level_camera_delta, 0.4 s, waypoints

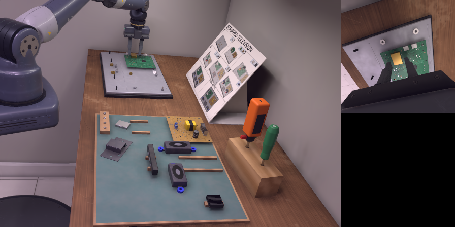R -86 574 1578, 0 100 0, 98 0 22, 37. Base. Camera 635, 7 48 87, 99 -14 0

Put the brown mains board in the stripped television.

R539470413500501500507
